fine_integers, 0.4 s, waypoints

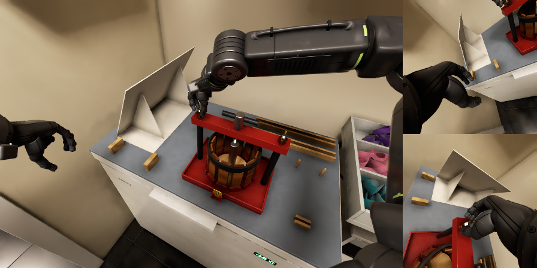R 532 -141 249, 0 0 -100, 97 23 0, 22, tips 13 22 104, 20 56 105, 5 57 106, -8 34 56, -18 33 50. L 455 189 253, 1 0 -100, -91 42 -1, 39, tips 13 -13 105, 20 -64 105, 5 -65 105, -9 -34 55, -18 -33 50. Base. Head -17 44. Camera 132 -24 557, 69 -21 -70, -30 -96 0
53237,-14086,24920,-19455,-24618,-16,2161,1265,2213,10445,1994,5612,10547,488,5655,10562,-822,3357,5561,-1787,3283,4999,45498,18930,25340,-16853,26467,-89,3880,1290,-1328,10463,1955,-6445,10519,486,-6490,10518,-852,-3364,5544,-1833,-3273,5030,0,0,0,-2997,7673

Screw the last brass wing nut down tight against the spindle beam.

53272,-14126,24938,-21169,-23136,-2,1835,1338,2393,10419,1995,5643,10529,480,5424,10489,-828,3370,5529,-1767,3285,5004,45504,18949,25334,-16853,26467,-92,3906,1304,-1252,10461,1953,-6462,10521,486,-6543,10513,-855,-3372,5563,-1814,-3274,5042,3,1,2,-2991,7675
